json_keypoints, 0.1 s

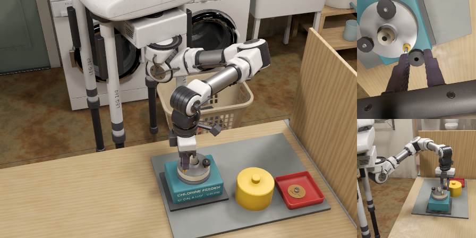R 655 -180 180, 1 -1 -100, 90 -43 1, 23. Base. Camera 1411 -679 1110, -64 41 -65, 54 84 0
{"arm": {"points": [654.5, -178.8, 299.6, 635.7, -170.2, 179.4, 674.6, -188.9, 179.8]}, "base": [0.0, 0.0, 0.000]}

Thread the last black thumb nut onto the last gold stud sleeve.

{"arm": {"points": [642.1, -169.6, 298.3, 626.6, -169.1, 178.4, 656.5, -172.4, 178.3]}, "base": [0.1, 0.1, 0.000]}
